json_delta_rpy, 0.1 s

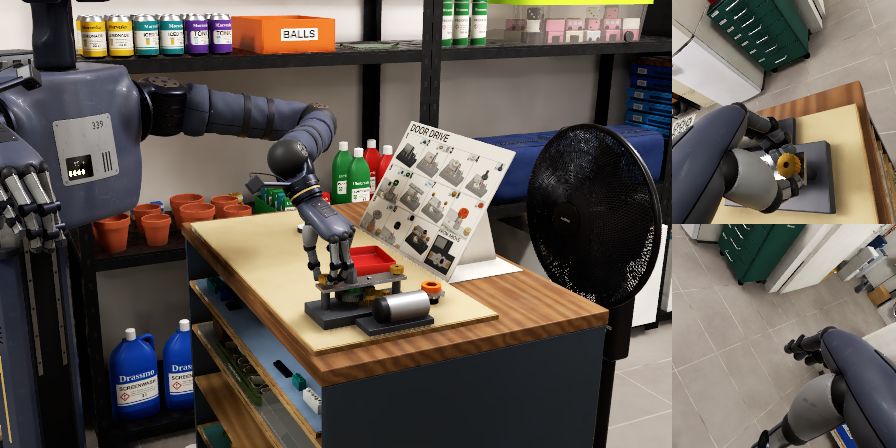R 453 -352 306, 0 0 -100, 100 0 0, 96, tips 15 -12 123, 21 106 124, 4 106 125, -13 107 122, -28 104 102. L 512 182 96, -1 0 -100, -100 10 1, 18, tips 15 -30 124, 24 -64 125, 6 -63 125, -10 -43 56, -22 -42 51. Base. Camera 1283 -882 590, -55 78 -29, 82 58 0

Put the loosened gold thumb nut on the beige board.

{"left": {"rotation": {"roll": 0.1, "pitch": 0.0, "yaw": 5.9}, "grip": 0.04}}
